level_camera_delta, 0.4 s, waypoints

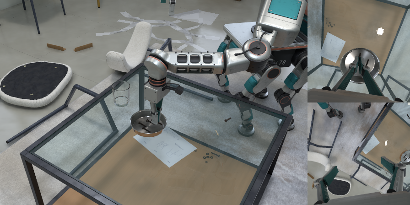R 74 574 1468, 0 100 0, 21 0 -98, 144. L 27 849 999, 0 100 0, -53 0 -85, 4. Camera 1306, 1 61 79, 100 -2 0

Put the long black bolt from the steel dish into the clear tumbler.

R500500500500500500501 L439421569500500499496
